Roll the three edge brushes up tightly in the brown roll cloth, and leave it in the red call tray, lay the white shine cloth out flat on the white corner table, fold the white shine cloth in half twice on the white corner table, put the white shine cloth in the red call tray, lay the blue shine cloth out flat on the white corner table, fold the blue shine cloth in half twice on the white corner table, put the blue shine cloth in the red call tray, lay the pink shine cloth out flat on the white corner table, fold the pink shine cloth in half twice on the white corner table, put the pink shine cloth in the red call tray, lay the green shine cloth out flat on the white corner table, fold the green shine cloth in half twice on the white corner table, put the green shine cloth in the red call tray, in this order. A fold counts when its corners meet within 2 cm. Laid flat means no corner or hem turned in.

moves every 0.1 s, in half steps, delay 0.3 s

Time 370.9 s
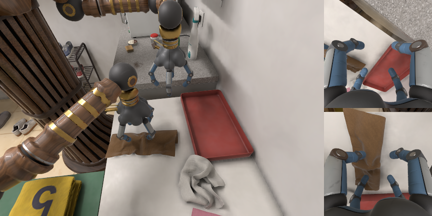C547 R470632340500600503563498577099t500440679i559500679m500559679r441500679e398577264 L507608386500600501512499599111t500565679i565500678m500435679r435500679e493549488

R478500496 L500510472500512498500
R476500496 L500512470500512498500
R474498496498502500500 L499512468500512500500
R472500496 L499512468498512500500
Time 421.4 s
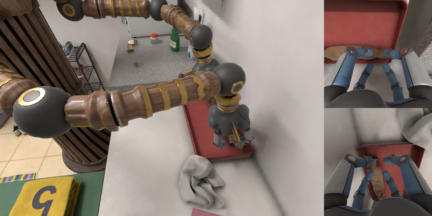C547 R558623324527596502434517573048t500466679i534500679m500534679r466500679e437553296 L553623389527596503425519563048t500534679i534500679m500466679r466500679e493555484

R465474483504514506500 L467474495498500506500e502490494
R467478485504514506500 L472478496
R471482486504512506500 L476482496500500504500
R479484492502508504500 L482486497500500504500
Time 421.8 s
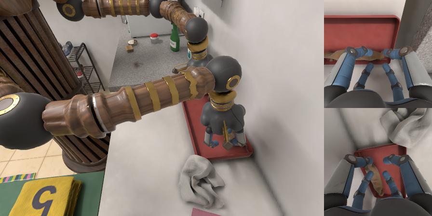C547 R550617320524597502443512581048t500466679i534500679m500534679r466500679e432550289 L545617388523597502424517563048t500534679i534500679m500466679r466500679e493552484

R485488493500506502500 L484488499
R490492497 L490492499500500502500
hold
hold
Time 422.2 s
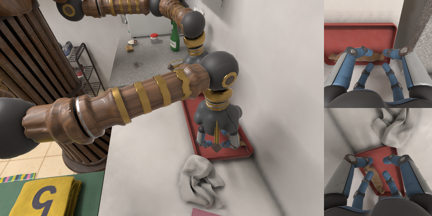C547 R545613317521598502449509586048t500466679i534500679m500534679r466500679e429549285 L541613387521598502424515563048t500534679i534500679m500466679r466500679e493551484

hold
hold
hold
R498500502
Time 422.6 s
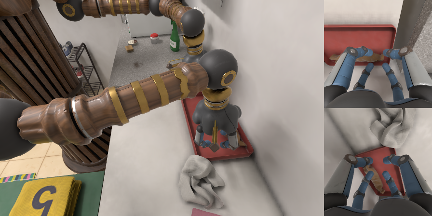C547 R544613317521598502450509586048t500466679i534500679m500534679r466500679e429549285 L540613387520598503424514563048t500534679i534500679m500466679r466500679e493551484

hold
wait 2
R504500504500498500500t500495500i505500500m500505500r495500500 L502502504t500505500i505500500m500495501r495500500
R510504505500494500500t500494500i506500500m500506500r494500500 L508506505t500506500i506500500m500494501r494500500
R515508507498492498500 L514508505500500498500m500495500
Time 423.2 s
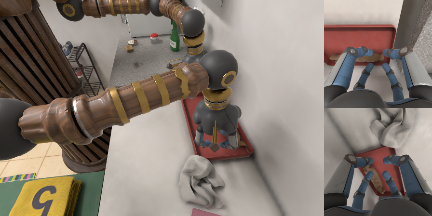C547 R545613317521598502450509586048t500466679i534500679m500534679r466500679e429549285 L540613387520598503424514563048t500534679i534500679m500466679r466500679e493551484

R517510509498492498500 L516510505
R519510511498490498500 L519512507500500498500
R523512512498488496500 L521512508m500499500
R525514510496488496500e523506534 L523514508500500496500
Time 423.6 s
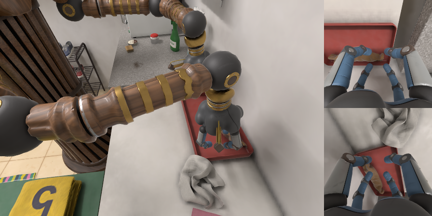C547 R548615318521598502446509584059t500461679i539500679m500539679r461500679e432550289 L543614387521598503424515563059t500540679i539500679m500461679r461500679e493552484

R525514512496486496500e527506538 L525516508
R527514512496486496500e525508540 L525516508
R529518514498486496500e523510542 L525516508500500496500
R527516512498488496500 L525516508
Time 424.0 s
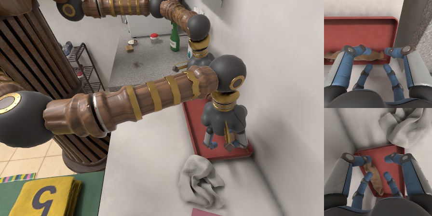C547 R553618320522598502439512578060t500461679i540500679m500540679r460500679e436551295 L548618389522597503424516563060t500540679i540500679m500461679r460500679e493553484

R527516512496488496500 L525518508
R525518512496488496500 L523518508500500498500
R525518512498490496500 L523518506500502496500
R523516510498492496500 L521516506
